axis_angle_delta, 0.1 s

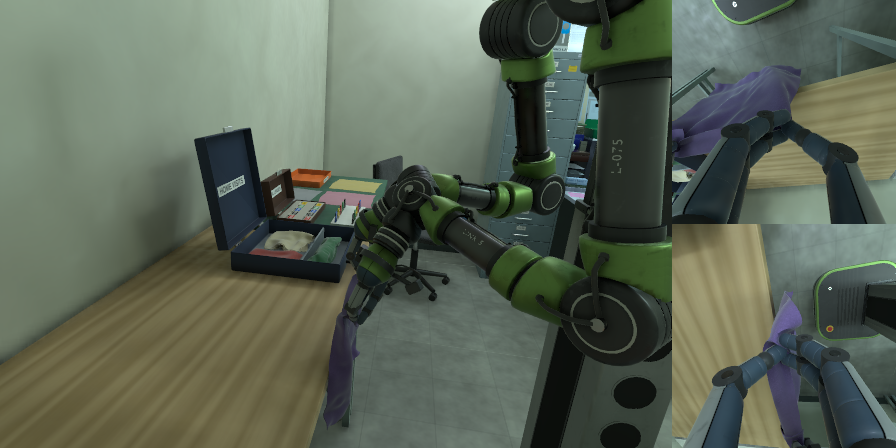R 353 -114 951, 13 -1 -99, -99 6 -13, 0, tips 0 -6 144, 12 3 146, -12 3 146. L 350 75 954, 29 -11 -95, 39 92 1, 0, tips 0 6 143, 12 -2 146, -12 -1 145. Base. Camera 291 768 1356, 14 -94 -31, -99 -16 5

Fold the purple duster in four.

right position: 0.5 -0.2 -0.3; rotation: -0.89 -0.27 -0.37 0.1; thumb: 0.0 2.8 -1.8; index: 0.0 -2.3 -1.4; middle: 0.0 -2.4 -1.4
left position: 0.5 -0.1 -0.4; rotation: 0.11 0.72 0.68 0.7; thumb: 0.0 -2.5 -1.6; index: 0.0 2.4 -1.5; middle: 0.0 1.9 -1.2
base: 0.0 0.0 0.0
